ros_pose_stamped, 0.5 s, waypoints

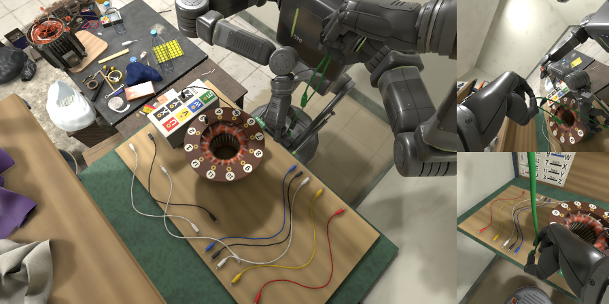R 341 174 171, -21 48 -85, 97 17 -14, 11, tips 18 28 106, 18 65 107, 6 43 74, -10 40 65, -21 39 59. L 361 175 516, 26 -33 -91, 4 94 -33, 0, tips 18 -40 106, 19 -51 107, 7 -45 63, -10 -43 56, -22 -42 51. Base. Camera 687 294 832, -23 -29 -93, -74 67 -2
right_pose: {position: {x: 0.3413, y: 0.1744, z: 0.1711}, orientation: {x: -0.632, y: -0.725, z: -0.116, w: 0.247}}
right_gripper: {position: 0.0109}
right_thumb: {thumb_x: 0.0178, thumb_y: 0.0283, thumb_z: 0.1056}
right_index: {index_x: 0.0179, index_y: 0.0652, index_z: 0.1072}
right_middle: {middle_x: 0.0058, middle_y: 0.0431, middle_z: 0.0740}
right_ring: {ring_x: -0.0099, ring_y: 0.0397, ring_z: 0.0654}
right_little: {little_x: -0.0212, little_y: 0.0389, little_z: 0.0592}
left_pose: {position: {x: 0.3608, y: 0.1750, z: 0.5156}, orientation: {x: -0.005, y: 0.977, z: -0.170, w: 0.131}}
left_gripper: {position: 0.0000}
left_thumb: {thumb_x: 0.0183, thumb_y: -0.0403, thumb_z: 0.1063}
left_index: {index_x: 0.0193, index_y: -0.0509, index_z: 0.1073}
left_middle: {middle_x: 0.0068, middle_y: -0.0447, middle_z: 0.0625}
left_ring: {ring_x: -0.0100, ring_y: -0.0430, ring_z: 0.0559}
left_little: {little_x: -0.0218, little_y: -0.0417, little_z: 0.0511}
base: {forward: 0.0000, left: 0.0000, turn_left: 0.000}

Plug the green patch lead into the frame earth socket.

right_pose: {position: {x: 0.3413, y: 0.1744, z: 0.1709}, orientation: {x: -0.632, y: -0.725, z: -0.116, w: 0.247}}
right_gripper: {position: 0.0024}
right_thumb: {thumb_x: 0.0175, thumb_y: 0.0335, thumb_z: 0.1063}
right_index: {index_x: 0.0186, index_y: 0.0568, index_z: 0.1080}
right_middle: {middle_x: 0.0058, middle_y: 0.0432, middle_z: 0.0742}
right_ring: {ring_x: -0.0099, ring_y: 0.0397, ring_z: 0.0655}
right_little: {little_x: -0.0210, little_y: 0.0387, little_z: 0.0589}
left_pose: {position: {x: 0.3609, y: 0.1749, z: 0.5157}, orientation: {x: -0.005, y: 0.977, z: -0.170, w: 0.131}}
left_thumb: {thumb_x: 0.0197, thumb_y: -0.0572, thumb_z: 0.0944}
left_index: {index_x: 0.0230, index_y: -0.0350, index_z: 0.0955}
left_ring: {ring_x: -0.0101, ring_y: -0.0433, ring_z: 0.0557}
left_little: {little_x: -0.0212, little_y: -0.0410, little_z: 0.0513}
base: {forward: 0.0000, left: 0.0001, turn_left: 0.000}
